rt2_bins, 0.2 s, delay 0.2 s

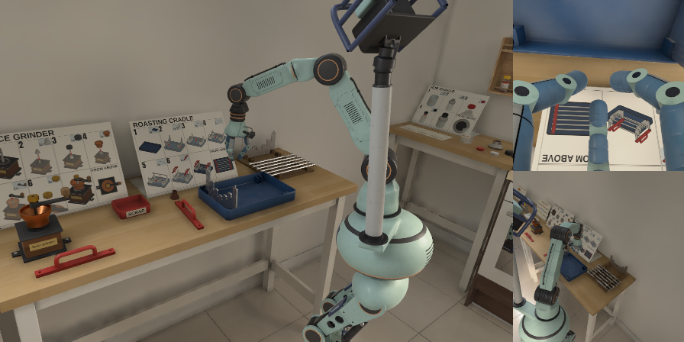R 511 126 1057, 2 3 -100, 70 71 4, 24, tips 0 -20 147, 17 10 146, -17 10 146. Base. Camera -305 1291 1604, 48 -79 -39, -84 -54 6

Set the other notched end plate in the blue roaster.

0 140 91 130 129 126 100 211 128 128 128 128 128 128 128 128 128 128 128 128
